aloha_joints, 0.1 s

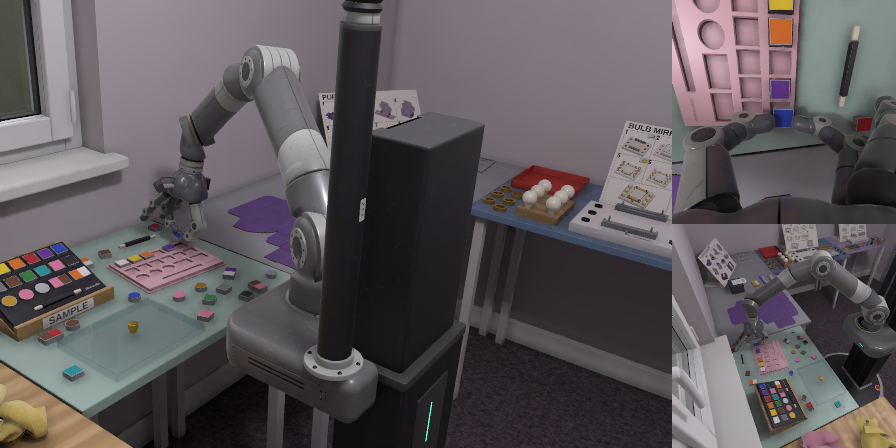R joints 31 48 9 79 -12 62 -36, 674 -230 39, 8 16 -98, 99 -14 6, 19, tips 0 -23 158, 30 117 162, 0 19 160, -30 118 163. Torso joints 657. Base. Camera -504 877 756, 50 -78 -39, -83 -56 7
[0.537, 0.838, 0.160, 1.378, -0.214, 1.083, -0.628, 0.13, 0.000, -0.023, 0.158, 0.030, 0.117, 0.162, 0.000, 0.019, 0.160, -0.030, 0.118, 0.163, 0.657, 0.000, 0.000, 0.000]

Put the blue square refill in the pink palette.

[0.538, 0.838, 0.165, 1.382, -0.221, 1.085, -0.650, 0.11, 0.000, -0.022, 0.157, 0.030, 0.118, 0.163, 0.000, 0.019, 0.159, -0.030, 0.118, 0.163, 0.657, 0.000, 0.000, 0.000]
